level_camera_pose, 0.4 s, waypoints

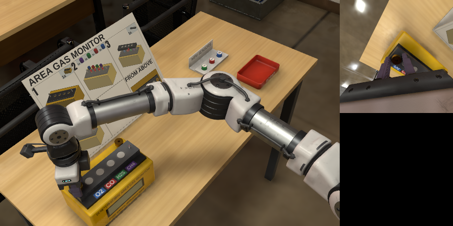R -253 782 498, -1 100 0, -15 0 99, 31. Base. Camera 925, -3 73 68, 100 4 0
R437696375499600500485500599031 B500500500

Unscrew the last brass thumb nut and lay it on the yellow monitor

R437696375499600500538500593031
